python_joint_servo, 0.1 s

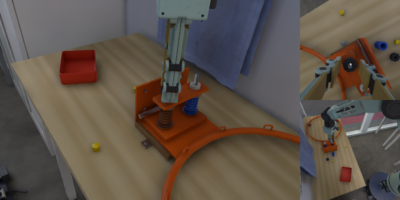R joints -46 52 76 0 52 -7, 689 671 162, 0 0 -100, -79 61 0, 47. Torso joints 160. Camera 1007 358 465, -61 50 -62, 60 80 5
arm.servo_j([-0.795, 0.908, 1.321, -0.001, 0.909, -0.120])
arm.gripper.move(0.047)
torso.move(0.160)

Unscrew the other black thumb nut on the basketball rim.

arm.servo_j([-0.795, 0.908, 1.321, -0.003, 0.910, 0.230])
